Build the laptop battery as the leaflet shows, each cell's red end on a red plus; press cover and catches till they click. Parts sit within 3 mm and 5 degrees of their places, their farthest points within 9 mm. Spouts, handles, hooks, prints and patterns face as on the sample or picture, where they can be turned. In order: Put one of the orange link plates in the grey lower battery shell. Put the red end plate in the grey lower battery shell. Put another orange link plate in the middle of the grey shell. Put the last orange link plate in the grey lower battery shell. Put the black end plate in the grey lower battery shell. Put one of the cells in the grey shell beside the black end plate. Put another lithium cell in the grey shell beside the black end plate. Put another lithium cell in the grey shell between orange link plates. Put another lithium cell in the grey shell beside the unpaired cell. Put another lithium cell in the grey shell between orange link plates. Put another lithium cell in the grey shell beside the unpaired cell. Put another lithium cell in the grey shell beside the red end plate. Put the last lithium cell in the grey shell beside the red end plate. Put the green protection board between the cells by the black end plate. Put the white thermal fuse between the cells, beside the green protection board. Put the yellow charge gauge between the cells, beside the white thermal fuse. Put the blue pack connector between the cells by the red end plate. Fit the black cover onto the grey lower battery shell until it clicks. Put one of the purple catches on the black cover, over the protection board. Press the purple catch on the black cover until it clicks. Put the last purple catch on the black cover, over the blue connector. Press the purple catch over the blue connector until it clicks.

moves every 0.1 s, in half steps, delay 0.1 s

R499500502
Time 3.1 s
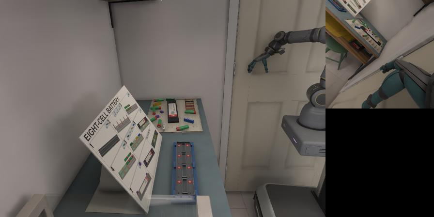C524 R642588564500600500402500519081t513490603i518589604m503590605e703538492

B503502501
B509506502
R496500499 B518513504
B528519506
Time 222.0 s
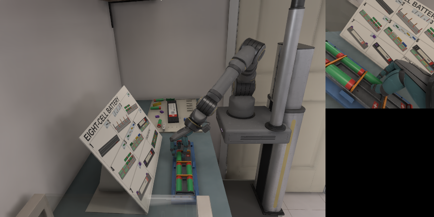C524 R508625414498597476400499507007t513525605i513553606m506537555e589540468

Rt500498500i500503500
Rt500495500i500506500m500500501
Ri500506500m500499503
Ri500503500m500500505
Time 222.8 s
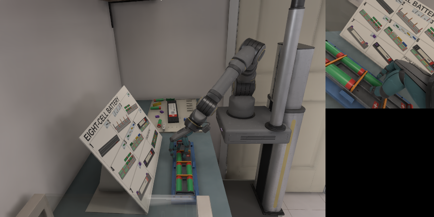C524 R508625414498597476400500507016t513520605i513560606m506537560e588540468

R500472503
R499452514
R495438536503500500500
R494438568508500499500
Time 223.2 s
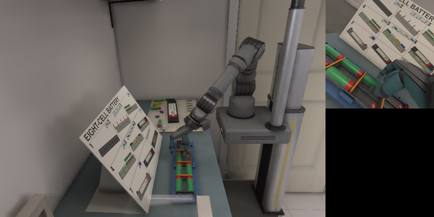C524 R508621415498597476400500507016t513520605i513559606m506537562e589538470

R491450601517502498500
R490470626522502497500
R489484640525502497500
R488494644527502498500
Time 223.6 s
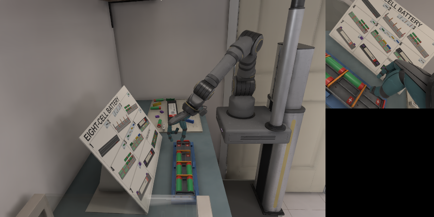C524 R507613429498599483400500508016t513520605i513559606m506537562e590532480

R486498645528500496500
R483500645530500497500
R474500643528502496500
R464500641527502498500
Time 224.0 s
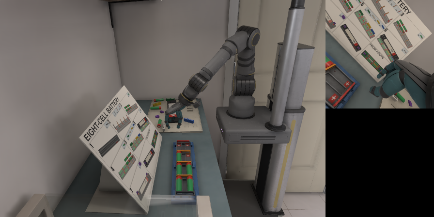C524 R505612453500600499400500508016t513520605i513559606m506537562e590528490

R453500638527502498500
R443502628527502498500
R437504616525502497500
R441512598521502499500
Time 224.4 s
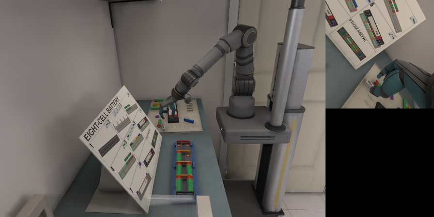C524 R498612476501599514400500509016t513520605i513559606m506537562e588527493

R450522580516500499500
R462532557
R477540533
R488538516
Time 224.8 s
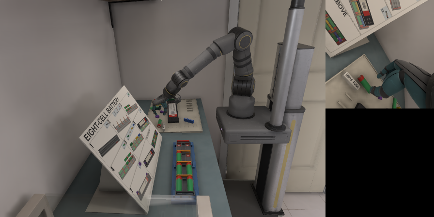C524 R490615490502597524400500510016t513520605i513559606m506537562e582530489

R496530505
R500520503
R500512503
R500508503
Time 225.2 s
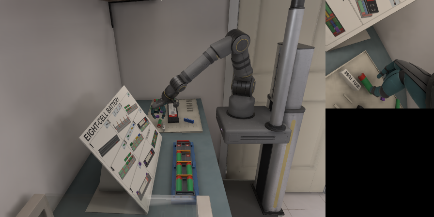C524 R488621492502597524400500509016t513520605i513559606m506537562e579532486

hold
hold
hold
hold
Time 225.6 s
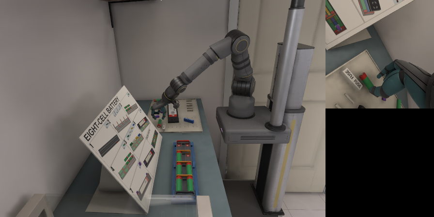C524 R488622492502597524400500509016t513520605i513559606m506537562e579532486

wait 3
R500506500
R500514500
R500524500
R500528500
R499528502
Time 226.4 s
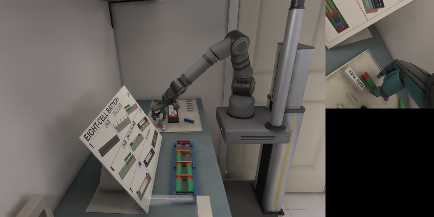C524 R488624492502597524400500509016t513520605i513559606m506537562e578533485

R499524502
R499518502
R499514502
hold
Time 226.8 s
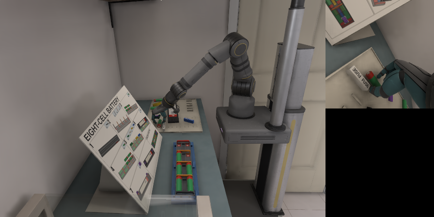C524 R488628492502597524400500509016t513520605i513559606m506537562e576535482

hold
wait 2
R500500500t500506500i500494500
R500502500
Ri500494500
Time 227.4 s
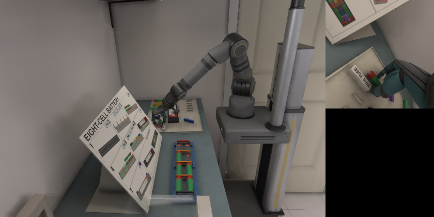C524 R488629492502597524400500509015t513520605i513559606m506537562e576535482

Rt500505500i500494500
Rt500505500i500494500
Rt500502499i500498499
Rt500506498i501494498
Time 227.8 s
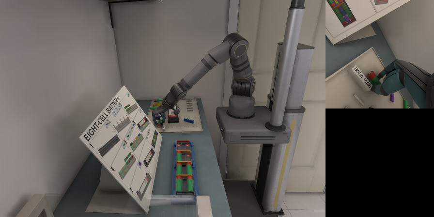C524 R488629491502597524400500509007t513525605i513553606m506537562e576535482

R500500503t501511496i502489496m500500497
R500492503t501515495i502486495
R500482503
R499466502t501509498i502490497m500500497
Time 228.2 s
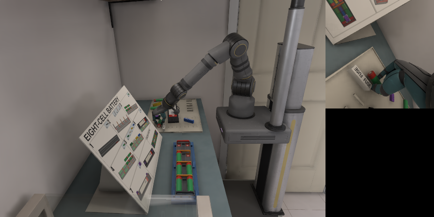C524 R488629491502597524400500509005t513527604i513552605m506537560e576535482

R499456502t500506499i501493498
R499452502m500500497
R499456502m500500497
R500470503t501507498i501494498
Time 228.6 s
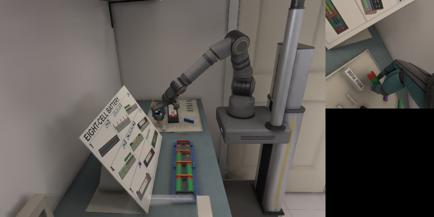C524 R488622491502597524400500509006t512526605i513552605m506537557e578533485

hold
hold
hold
hold
R507486490500496500500
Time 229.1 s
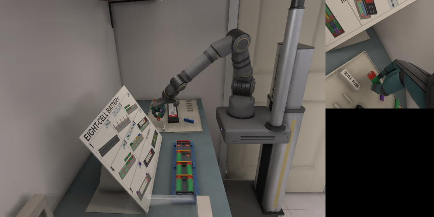C524 R488619492502597524400500509006t513526605i513552605m506537555e580531487

R514476481500490500500
R523468470500478500500
R527468468500466500500
R528472466500458500500
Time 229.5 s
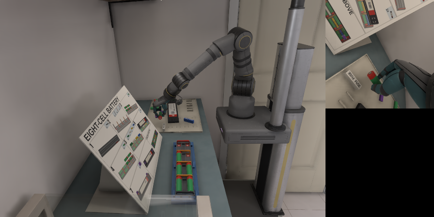C524 R491616488500597524400500502006t513526605i513552605m506537555e582530490

R529480469500454500500
R526486469500452500500
R526490469500452497500
R526492469500452497500
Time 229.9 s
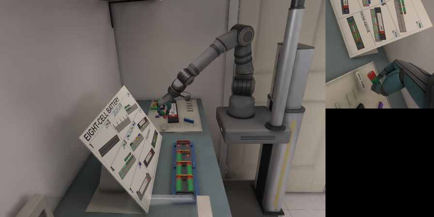C524 R495613483494597524402499479006t513526605i513552605m506537555e587526498

R526494469500452500500
R526496469500452500500
R525498471500452500500
R525498471500452500500
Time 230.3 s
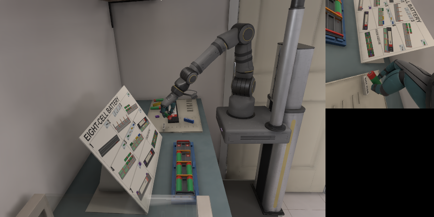C524 R499612477488597521413500451006t513526605i513552605m506537555e590525503

R523498470500452500500
R523498467500450500500
R521498466500450500500
R518498466500450500500
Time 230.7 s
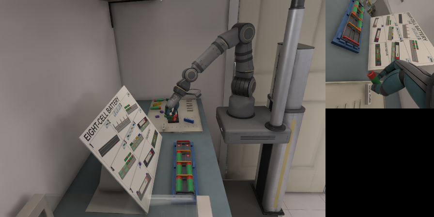C524 R503612472483597518430501429006t513526605i513552605m506537555e591525505

R517498465499452502500
R515498464499452502500
R515498464497452500500
R513498462498450499500
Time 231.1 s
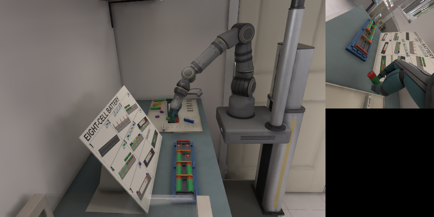C524 R506612466479597512451500413006t513526605i513552605m506537555e590525505

R512498464500450500500
R512500464500452500500
R511498463500452500500
R511500463500452500500
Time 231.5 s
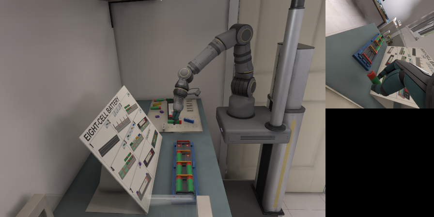C524 R508612459476597506477501403006t513526605i513552605m506537555e588526502

R509498464500452500500
R509498464498452499500e476512469
R509500464498452499500
R508500463500452500500
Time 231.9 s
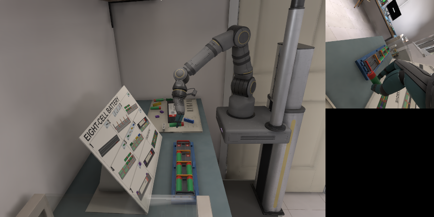C524 R510612453476597499505500400006t513526605i513552605m506537555e583527498

R507500465500452500500
R507498465500452500500
R507498465498452499500
R506498462497452500500
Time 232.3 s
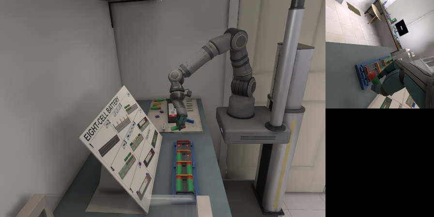C524 R511612446477597493532501405006t513526605i513552605m506537555e579530493

R506500462497452500500
R506500462500452500500
R507500465500452500500
R508500463500452500500
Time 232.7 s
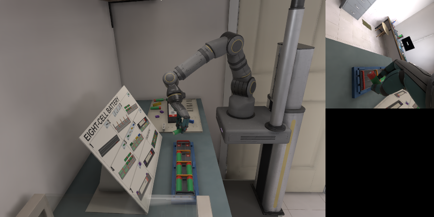C524 R512612440480597486557500418006t513526605i513552605m506537555e573534488

R507500465500454500500
R505500464500454500500
R505498464500452500500
R506498462498452499500
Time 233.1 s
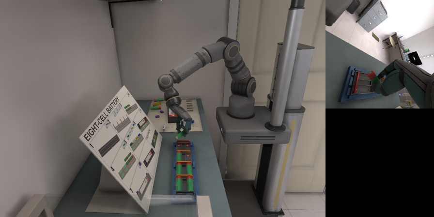C524 R514612433484597482577500436006t513526605i513552605m506537555e568538484

R506500462498452499500t501507498i501493498e472542464
R506500462498452499500t501509498i501491498m500501499
R506500462499452502500t501510497i501490497
R506502459499452502500t501509498i501491498m500501498
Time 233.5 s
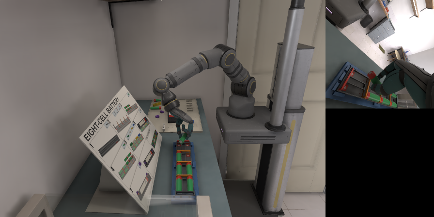C524 R515612426490597478591500459006t513526604i513552605m506537554e563545478

R507504455499454502500t501510497i502490497
R510508447500460500500t501511496i502489496
R509514444500468500500t501513496i502487496
R508522456500480500500t501514495i502486495
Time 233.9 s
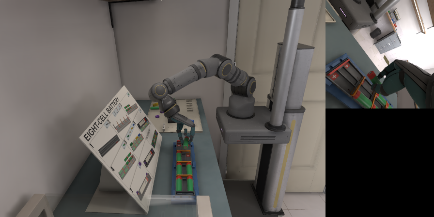C524 R516613418496597476599500484006t513526604i513552605m506538553e558554473

R505528474
R504528488t501512496i502488496
R502526497t501507498i501492498
R500522500t501506499i501494498
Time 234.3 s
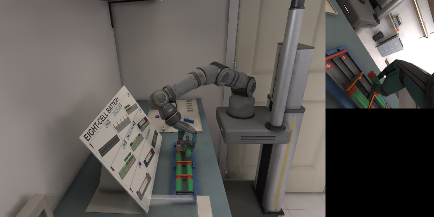C524 R517617413497597476600500490006t513526604i513552605m506538553e555562469

R500516503m500499501
R500510503
R500506503t500507498
hold
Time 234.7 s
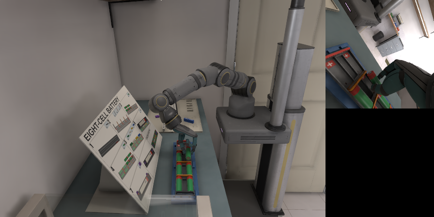C524 R517620413497597476600500490006t513526605i513552605m506537554e555562469

hold
R499498502
hold
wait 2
R500500503496496499500
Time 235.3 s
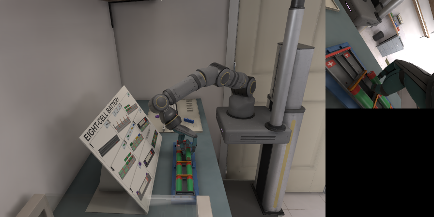C524 R517621413497597476600500490006t513526604i513552605m506537554e555563469

R500502503493494500500
R500506503
R500508503497496500500
R500512503
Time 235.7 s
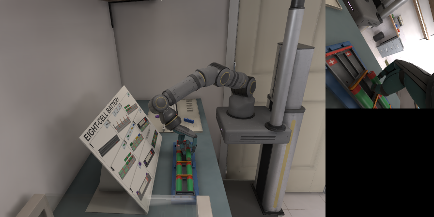C524 R517621413498596473600500493006t513526604i513552605m506537554e555562469

R500514503
R500514503
R500512503
R500508503
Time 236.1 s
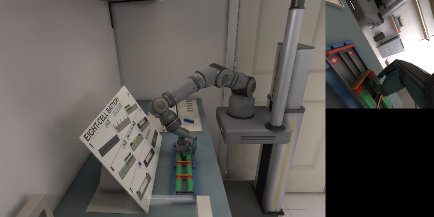C524 R517624413498596473600500493006t513526604i513552605m506537554e555563469

hold
hold
hold
R499500502t500505499i501495499m500500501
R499502502t500502500i500498500
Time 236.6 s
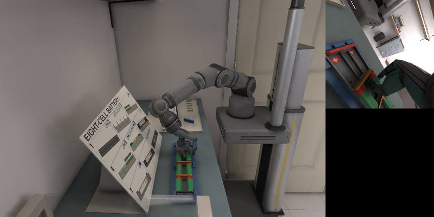C524 R517625413498596473600500493006t513526604i513552605m506537554e555563469

Rt500499500i500501500m500500499
Rt500499500i500501500m500500499
Rt500498500i500502500
Rt500497500i500502500
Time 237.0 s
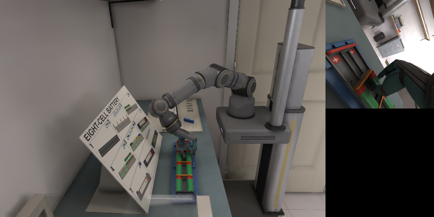C524 R517625413498596473600500493008t513525605i513554606m506537554e555564469

Rt500495500i500506500m500500502
Rm500498503
Ri500505500m500500505
Ri500501500m499500505
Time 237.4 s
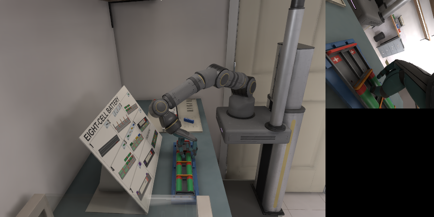C524 R517625413498596473600500493014t513521605i513559606m506536556e554564469

Rt500498500m499500505
Rm500500504
R499488502m500500502
R499472502t500498500m500501502
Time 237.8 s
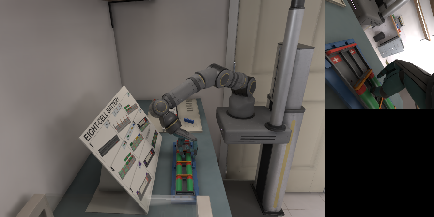C524 R517625413498596473600500493015t513520604i513560606m505536561e555564469

R497454510500504500500
R494440528500510500500t501500500
R491442546500520500500t500501500
R487454558500532500500e526432532
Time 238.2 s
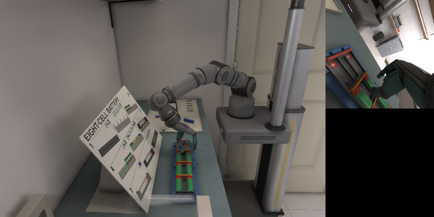C524 R517618416497596473600500490017t513519604i513560606m505537562e555561470

R487470560500542500500
R488482556500546500500
R489490552500548500500
R489494547500548500500
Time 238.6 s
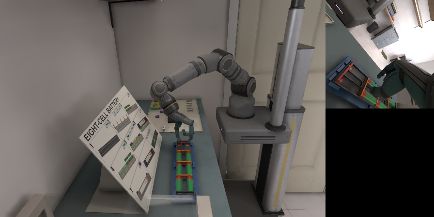C524 R514613425491596474595500468016t513520604i513560606m505537563e560549476

R489496544500548500500
R489496544500548500500
R489498544500548500500
R489498544500548500500
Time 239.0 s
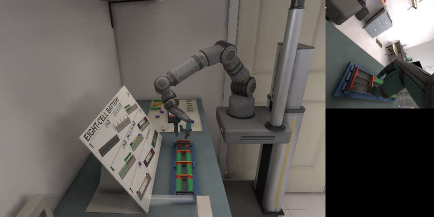C524 R512612432484596478582500443016t513520604i513560606m505537563e564542482

R490498543500550500500
R490498543500550500500
R490498543500548500500
R490498543501548498500
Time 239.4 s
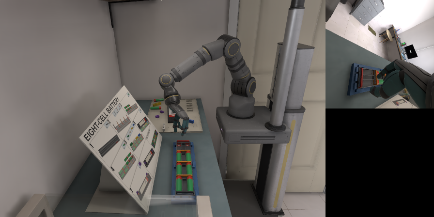C524 R510612439478596483563500422016t513520604i513560606m505537563e569536487

R489498544501548498500
R490498543500548500500
R489498542500548500500
R489498542500548500500
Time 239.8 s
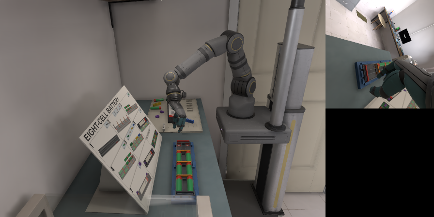C524 R509612446475596490539500408016t513520604i513560606m505537563e574532491

R489500542500548500500
R489500542500548500500
R489500542500548500500
R487498543500548500500
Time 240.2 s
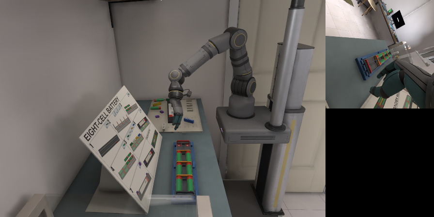C524 R507612453473596497513500401016t513520604i513560606m505537563e579529495

R487498543500548500500
R489498542500548500500
R489500542500550500500
R489500542500550500500
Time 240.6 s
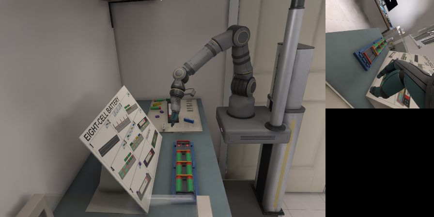C524 R505612460474596504485500401016t513520604i513560606m505537563e583527499

R487500543500548500500
R486498542500548500500
R486498542498548499500
R487498540498548499500
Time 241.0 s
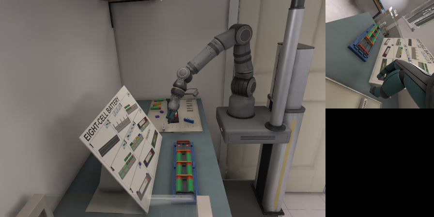C524 R503612467476596511458500409016t513520604i513560606m505537563e587526502

R489500542500548500500
R487500543500548500500
R487500543500550500500
R486500542500550500500
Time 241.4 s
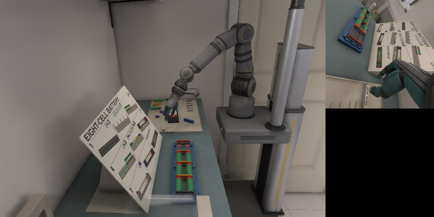C524 R501612474480597517435500424016t513520604i513560606m505537563e589525504

R486500542500550500500
R485498539500548500500
R486498542500548500500
R485498544500550500500
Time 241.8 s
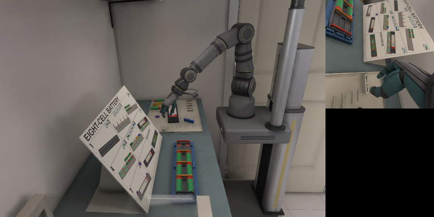C524 R499612480486597522417501445016t513520604i513560606m505537563e590525505

R485500544499550502500
R485500544499550502500
R483498545499550502500e493504477
R483498545500550500500
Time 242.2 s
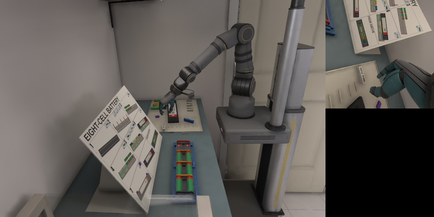C524 R497612487493597524405500470016t513520604i513560606m505537563e590525504

R483498542500550500500
R485498544502550501500
R488498536502540501500
R493498522502524501500
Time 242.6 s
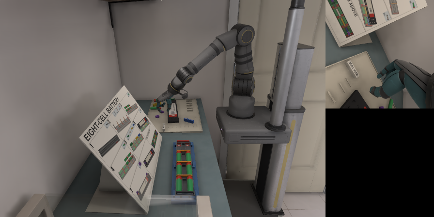C524 R495612494500597525400500498016t513520604i513560606m505537563e588526499

R497498510500512500500
hold
hold
R499500502
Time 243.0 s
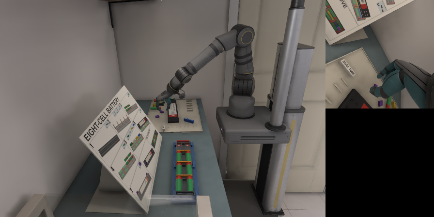C524 R495612496502597526400500506016t513520604i513560606m505537563e587527497

R498500503500502500500
R494500515500514500500
R491500528500530500500
R488500539500542500500
R486500542499546502500
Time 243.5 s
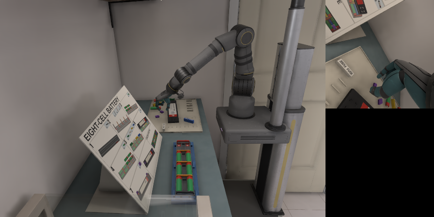C524 R494612498503597525401500513016t513520604i513560606m505537563e586527495

R486500545500548500500
R486500545500548500500
R487500543500548500500
R487500543500548500500
